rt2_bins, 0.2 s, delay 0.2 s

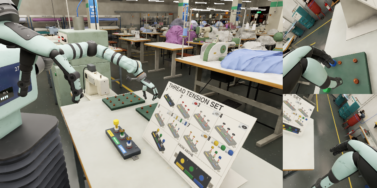R 467 -309 1225, 0 0 -100, 100 0 0, 81, tips 13 -10 103, 18 89 104, 3 90 105. L 555 429 914, 2 -1 -100, -97 23 -3, 34, tips 13 -16 105, 20 -62 105, 6 -63 106. Base. Camera 664 -575 1336, -14 92 -37, 99 15 -1

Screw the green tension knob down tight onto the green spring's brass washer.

0 128 128 128 128 128 128 0 128 128 128 128 128 128 128 128 128 137 142 126 128 128 158 147 128 128 128 128 128 128 128 128 128 128 128 128
